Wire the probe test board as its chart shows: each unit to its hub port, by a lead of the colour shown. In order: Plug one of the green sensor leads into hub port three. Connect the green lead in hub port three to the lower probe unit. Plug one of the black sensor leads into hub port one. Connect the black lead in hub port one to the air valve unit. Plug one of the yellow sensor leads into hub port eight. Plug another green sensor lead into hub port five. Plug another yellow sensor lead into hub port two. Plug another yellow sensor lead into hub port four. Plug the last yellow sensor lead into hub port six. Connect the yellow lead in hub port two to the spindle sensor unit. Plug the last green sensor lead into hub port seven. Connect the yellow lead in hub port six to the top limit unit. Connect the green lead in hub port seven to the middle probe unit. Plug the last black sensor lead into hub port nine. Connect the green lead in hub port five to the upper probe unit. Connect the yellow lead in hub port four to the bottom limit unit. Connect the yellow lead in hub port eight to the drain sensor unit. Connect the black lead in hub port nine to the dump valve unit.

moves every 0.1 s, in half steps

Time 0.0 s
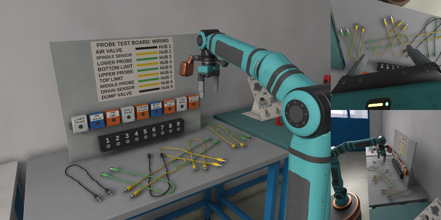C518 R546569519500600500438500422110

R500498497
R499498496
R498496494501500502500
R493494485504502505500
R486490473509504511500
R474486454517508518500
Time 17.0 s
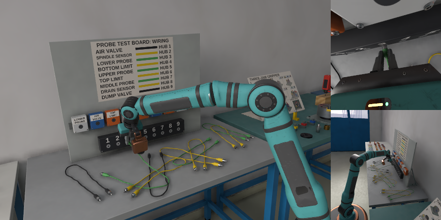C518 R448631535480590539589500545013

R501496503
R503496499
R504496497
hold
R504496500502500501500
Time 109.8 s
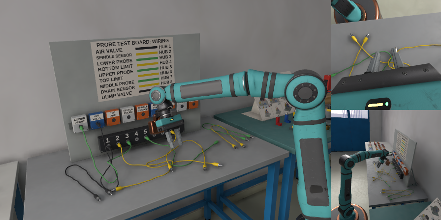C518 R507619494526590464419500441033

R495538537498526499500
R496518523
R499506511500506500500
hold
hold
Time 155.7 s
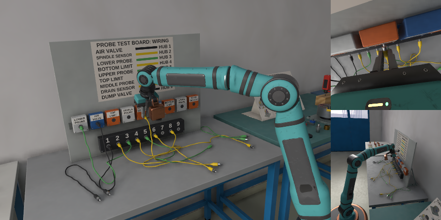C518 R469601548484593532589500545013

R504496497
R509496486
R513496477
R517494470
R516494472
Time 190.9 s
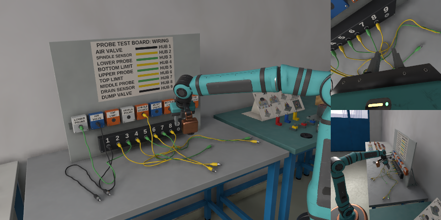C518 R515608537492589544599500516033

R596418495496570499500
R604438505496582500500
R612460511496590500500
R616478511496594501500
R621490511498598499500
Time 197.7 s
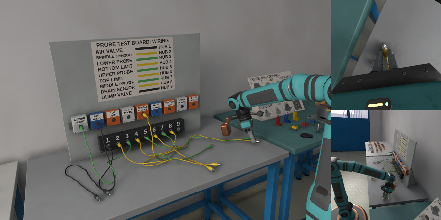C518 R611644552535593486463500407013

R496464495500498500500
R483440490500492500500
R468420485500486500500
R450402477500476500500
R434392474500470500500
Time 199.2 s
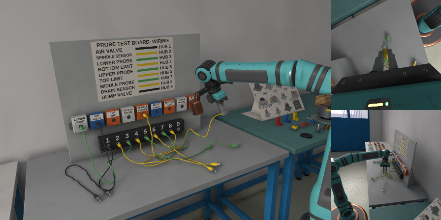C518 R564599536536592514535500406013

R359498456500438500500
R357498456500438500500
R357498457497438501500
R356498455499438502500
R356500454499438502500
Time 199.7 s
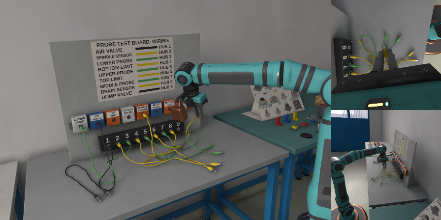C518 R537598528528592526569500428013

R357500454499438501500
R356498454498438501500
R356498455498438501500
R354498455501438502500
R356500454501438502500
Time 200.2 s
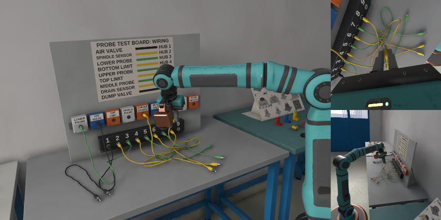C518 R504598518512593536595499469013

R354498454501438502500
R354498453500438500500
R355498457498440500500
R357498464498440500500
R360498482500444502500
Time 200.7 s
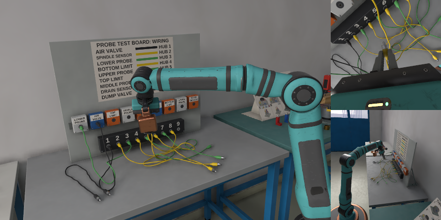C518 R476597509498593538600499508013

R363500504500450502500
R370500533500458502500
R380502556499466502500
R400506568501476503500
R420508570501482503500
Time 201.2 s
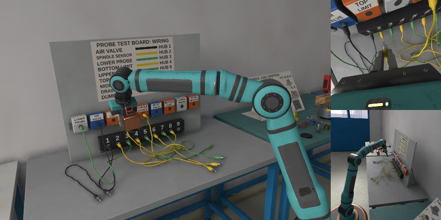C518 R446598515485593534591499541013

R445510559
R467510544
R485508528
R495502515
R499500506
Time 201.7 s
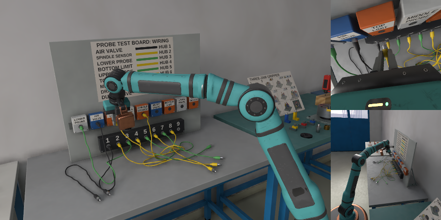C518 R438600524483593534589500545013

hold
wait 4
R504496502
hold
R505496503
R504496502
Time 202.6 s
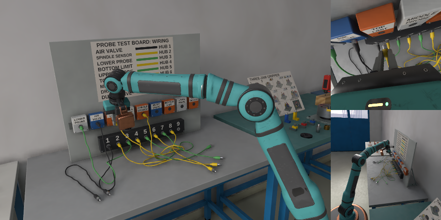C518 R438600524483593534589500545013

hold
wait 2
R501496507
R498496514
R494496522
R491496524
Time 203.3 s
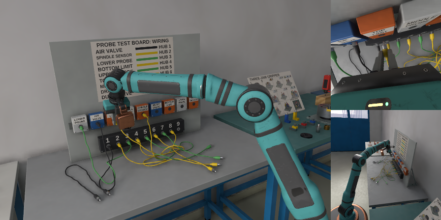C518 R437600526483593534589500545013

R491496524
R491496523
R491496523
R492496521
R492496521
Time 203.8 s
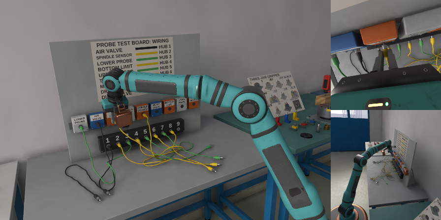C518 R435600530484593533589500545013

R493496519502498501500
R494498517
hold
hold
R501498503
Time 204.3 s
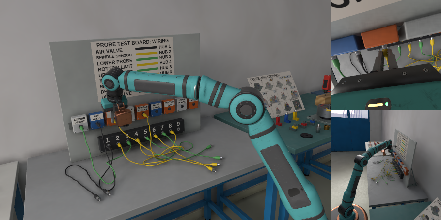C518 R434600531484593532589499546013

R504498497
R504498495
hold
hold
R504496500500502500520
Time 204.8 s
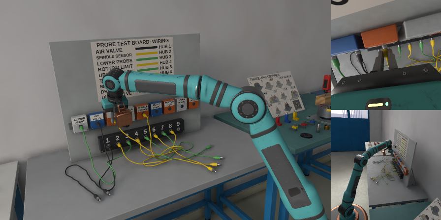C518 R435600531483593534589500546016

R504498502
hold
R502498501500500500500
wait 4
R504496500
R505494498
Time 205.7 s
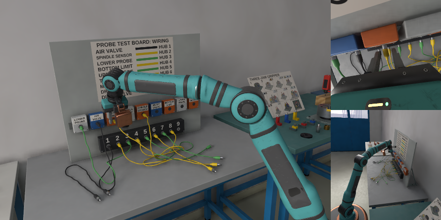C518 R434600531483593534589500545033

R509488491
R513480482
R524472465
R535466450500504500500
R554466433500510500500
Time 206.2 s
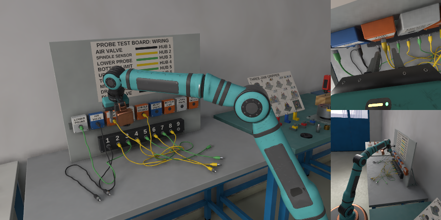C518 R437598527483593534589500546033

R572470423499518502500
R591482416499528502500
R608490420500538500500
R621498432500552500500
R632502453500564500500
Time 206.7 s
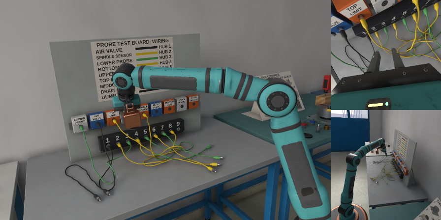C518 R453593511489592536596500529033

R641504477498578500500
R648504496498588500500
R650506512498596500500
R651506518500600498500
R652506520499602498500
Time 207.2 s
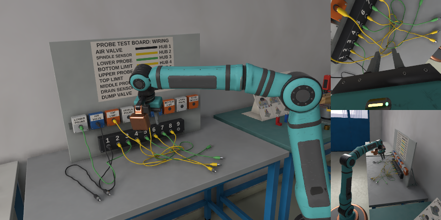C518 R486595508513593535593501463033

R652506520499604498500
R651506520500602500500
R649508518499602498500
R643520516498598499500
R632536513498592499500
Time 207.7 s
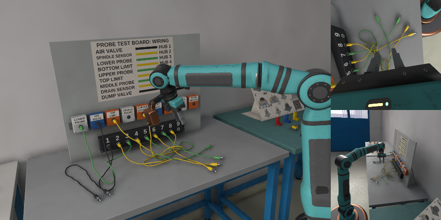C518 R517598512533593517544500410033

R618560512500582500500
R603582512500572500500
R590598509500564500500
R578604507500556500500
R564592504500546500500
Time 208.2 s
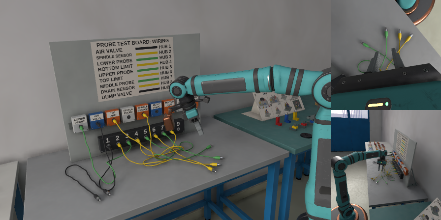C518 R538615514537593497491500400033

R551574504500534500500
R533548504500522500500
R519526502500512500500
R508510500
hold
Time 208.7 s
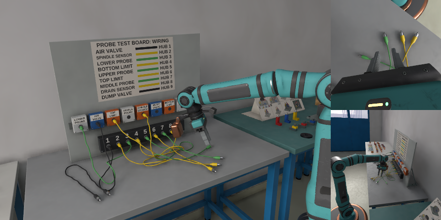C518 R545626515536593490474500403033

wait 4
R501498498
hold
hold
R507508496
R515518494
R530538489500498500500
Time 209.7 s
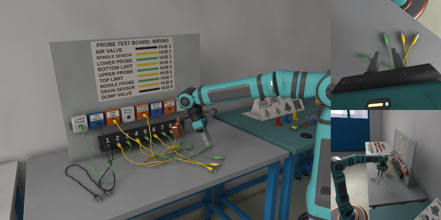C518 R546627514536593491475500403033

R542552486500496500497
R546562485500494500500
R544562486
R533556491501496502500
R519548495
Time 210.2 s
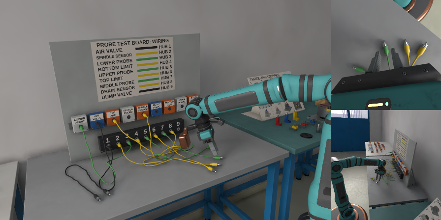C518 R554639512537593491477500403030

R510536498
R504524499
hold
hold
hold
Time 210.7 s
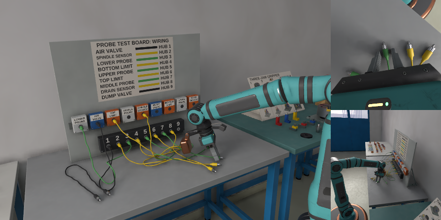C518 R555645511536593492478500402030

R500498498500500500470
hold
hold
R502498500
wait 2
R502496500
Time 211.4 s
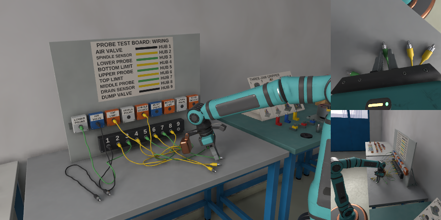C518 R555645511536593492478500402013

R502492500
R500478500500498500500
R496462499500496500500
R485438499500488500500
R473418498500478500500
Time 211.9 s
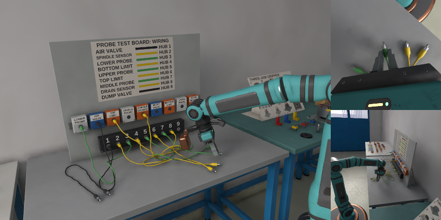C518 R553638512537593493482500402013

R455398500500464500500
R443386500500454500500
R434380503500448500500
R428378502500444498500
R422382502500442498500
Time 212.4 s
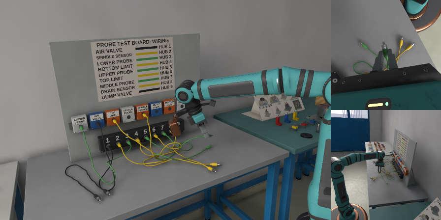C518 R542617512537593505513500401013

R417390501500438500500
R412412503500432500500
R404436502500426500500
R395462503500420500500
R387478503502418501500
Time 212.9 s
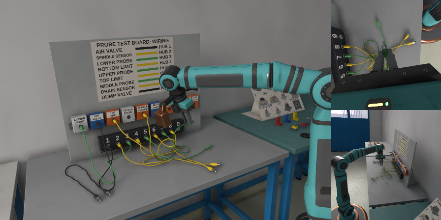C518 R520599513529593524564500423013

R384488502502416501500
R382492499501414501500
R382494499500412500500
R382496500500412500500
R382496501500414500500
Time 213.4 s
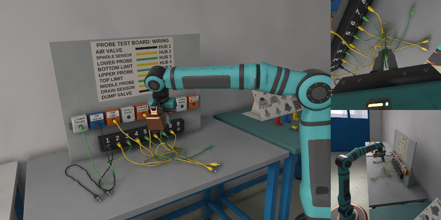C518 R495598513510593536597499476013

R381496505501416502500
R381496515500420502500
R382494530500426502500
R386496552500436502500
R393498568500448502500
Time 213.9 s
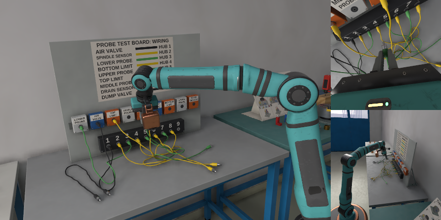C518 R470597518490593536595499530013

R408504575500460502500
R426508575499472502500
R448510562501482503500
R469510546
R486506526
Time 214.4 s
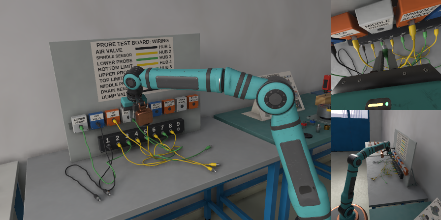C518 R457599531483593533589500545013

R493504514
hold
hold
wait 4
R505496503
hold
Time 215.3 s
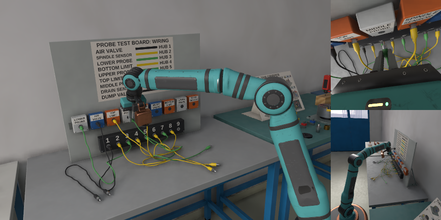C518 R455600533483593534589500545013

hold
hold
R503496499
hold
hold
R499496506
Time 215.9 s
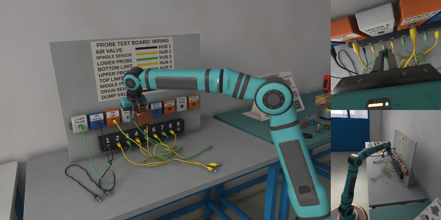C518 R456600533483593534589500545013

R497496512
R492498521
R491498524
R490498526
R491498524
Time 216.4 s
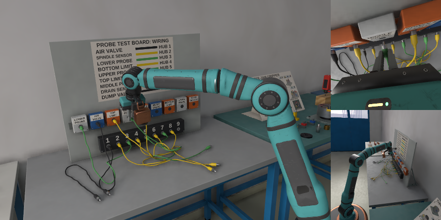C518 R454600536483593533589500545013

R490496522
R493496519
R493496519
R494496517
R495496515
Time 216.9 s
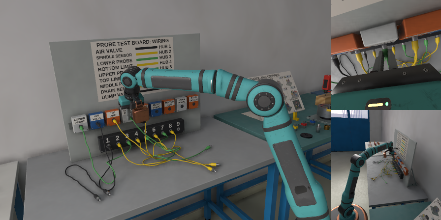C518 R452600540484593532589500545013

hold
R498496508
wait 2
R501496503
R504496497
hold
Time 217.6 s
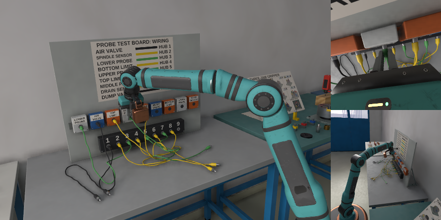C518 R452600540483593533589500545013

hold
hold
R504496500500500500520
R504496502
hold
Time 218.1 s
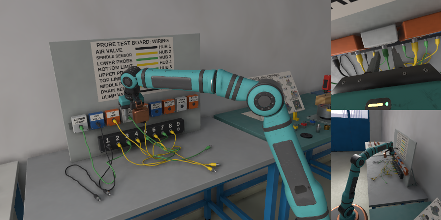C518 R452600540483593533589500546033

hold
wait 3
R504496497
R507490490
R511482481
R519472465500502500500
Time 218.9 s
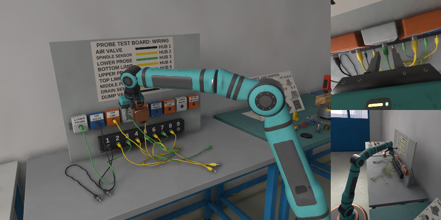C518 R453599538483593533589500546033

R526466450500504500500
R532466429498512499500
R534472410498520499500
R532484389496534498500
R531490378494544498500
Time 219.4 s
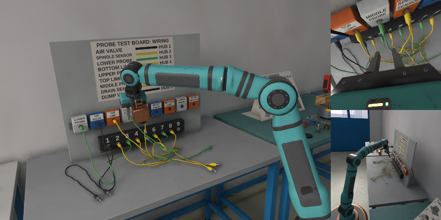C518 R459594521488593534594500533033

R523498376492556499500
R512502383492564500500
R496504395490574500500
R481504408488582501500
R469506418488590502500
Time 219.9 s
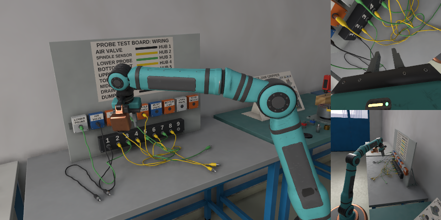C518 R458594498505595530598501482033

R461506422488594504500
R459506426489596505500
R458506427487596505500
R457506428489596509500
R455504426492596509500
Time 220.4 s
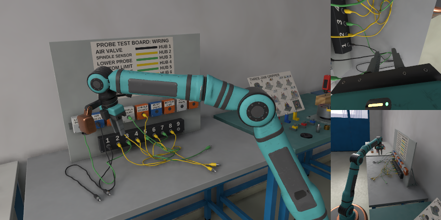C518 R450596484516597516569501428033

R455504425493596510500
R453504424495596511500
R454506427495596511500
R452510429497594509500
R454524430498592502500
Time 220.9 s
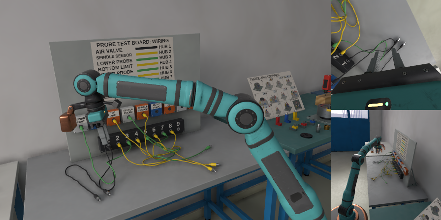C518 R438598467514599500499500400033

R459540432498590492500
R464564435494584480500
R466584440488580472500
R466598448482572468500
R466600459479566468500
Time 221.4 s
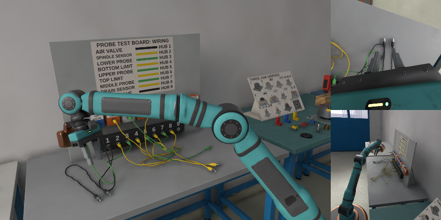C518 R430614454525595482443500418033

R467586476481554474500
R471566490482542481500
R480540502488526490500
R489520503491514495500
hold
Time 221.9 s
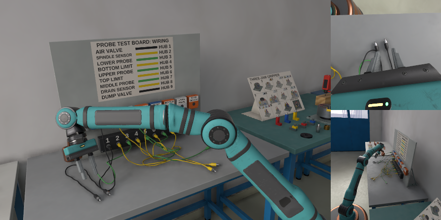C518 R425625452530589466425500434033

R500500500
hold
hold
R507506498
R509516495502498501500
R517536485
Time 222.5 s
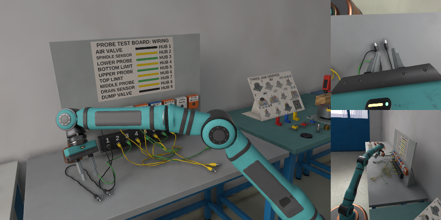C518 R425627452530589466425500434033

R519552480502498501497
R522564477500498500500
R519562480500498500500
R514554486500498500500
R509544492
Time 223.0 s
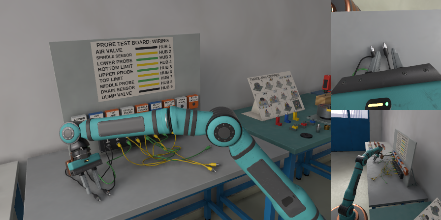C518 R428640447531589466426500433030

R505532497
R503520500
hold
hold
hold
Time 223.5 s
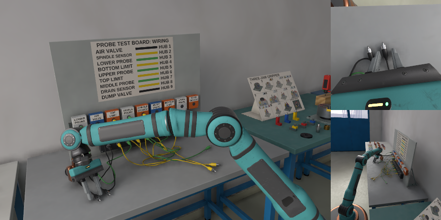C518 R429645447531589467426500433030

R503496500500500500470
hold
hold
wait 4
R503490503
R505478504502498501500
